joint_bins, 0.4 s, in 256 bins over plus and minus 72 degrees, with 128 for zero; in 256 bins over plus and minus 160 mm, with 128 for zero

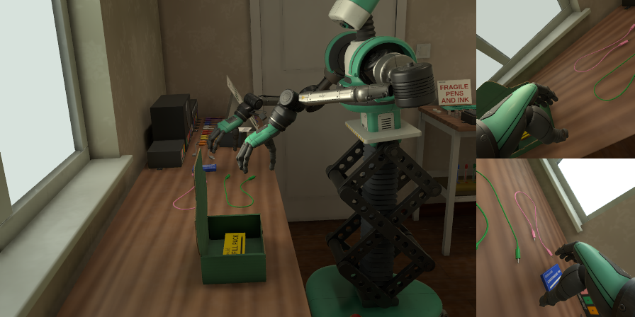R joints 30 44 -36 109 33 -56 6, 541 -169 856, 24 -10 -97, 81 56 15, 91, tips 15 -6 125, 21 100 125, 4 100 125, -12 100 122, -28 100 105. L joints 55 91 -61 131 54 -54 52, 430 308 932, 0 -1 -100, -100 0 0, 62, tips 15 -8 124, 22 -85 126, 4 -85 126, -12 -86 121, -27 -87 109. Torso joints 268. Base. Camera 490 1632 1371, 0 -96 -30, -100 2 -5

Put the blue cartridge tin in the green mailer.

144 133 111 101 180 158 46 241 128 128 128 128 128 128 128 128 128 128 128 128 128 128 128 128 128 128 128 128 128 128 166 128 128 128 128 128 128 128 128 128 128 128 128 128 128 128 128 128 128 128
